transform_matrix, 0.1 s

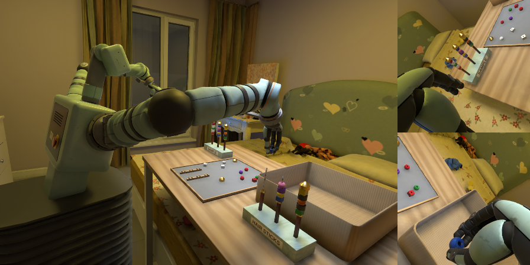R 477 -535 1007, 0 0 -100, 100 3 0, 12, tips 13 26 104, 17 52 105, 4 50 105. L 529 240 1077, 0 0 -100, -77 64 0, 81, tips 13 10 103, 18 -89 104, 3 -90 105. Base. Camera -140 -858 1209, 66 71 -23, 74 -67 5
right matrix: -0.027 1.000 0.002 0.477 1.000 0.027 0.003 -0.535 0.003 0.002 -1.000 1.007; gripper: 0.012; thumb: 0.013 0.026 0.104; index: 0.017 0.052 0.105; middle: 0.004 0.050 0.105
left matrix: -0.640 -0.769 -0.001 0.529 -0.768 0.640 -0.003 0.240 0.003 -0.001 -1.000 1.077; gripper: 0.081; thumb: 0.013 0.010 0.103; index: 0.018 -0.089 0.104; middle: 0.003 -0.090 0.105
base: 0.000 0.000 0.000

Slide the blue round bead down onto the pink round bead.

right matrix: -0.027 1.000 -0.004 0.439 1.000 0.027 0.002 -0.583 0.002 -0.004 -1.000 1.014; gripper: 0.000; thumb: 0.014 0.037 0.101; index: 0.017 0.044 0.103; middle: 0.003 0.047 0.104
left matrix: -0.640 -0.769 0.000 0.530 -0.769 0.640 -0.002 0.240 0.001 -0.002 -1.000 1.078
